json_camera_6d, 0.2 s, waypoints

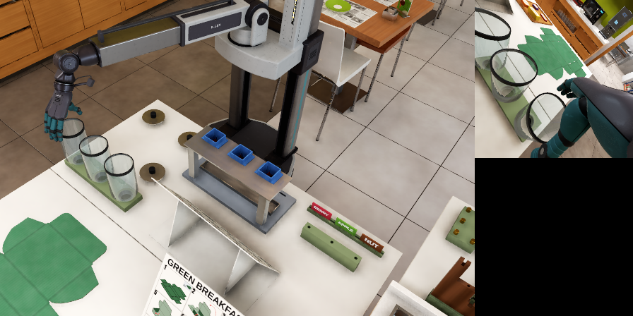R -590 -112 1546, -1 59 80, -33 76 -57, 93, tips 15 -20 117, 21 113 113, 4 114 117, -12 115 114, -29 111 92. Base. Camera 2067, 6 -68 -73
{"arm": {"position": [-0.590, -0.112, 1.546], "rotation": [0.945, 0.269, -0.184, -0.326, 0.758, -0.565], "gripper": 0.093, "thumb": [0.015, -0.020, 0.117], "index": [0.021, 0.113, 0.113], "middle": [0.004, 0.114, 0.117], "ring": [-0.012, 0.115, 0.114], "little": [-0.029, 0.111, 0.092]}, "base": [0.000, 0.000, 0.000]}

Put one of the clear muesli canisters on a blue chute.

{"arm": {"position": [-0.591, -0.100, 1.559], "rotation": [0.945, 0.269, -0.184, -0.326, 0.757, -0.566], "gripper": 0.093, "thumb": [0.015, -0.017, 0.118], "index": [0.021, 0.109, 0.116], "middle": [0.004, 0.110, 0.120], "ring": [-0.012, 0.111, 0.116], "little": [-0.029, 0.106, 0.095]}, "base": [0.000, 0.000, 0.000]}
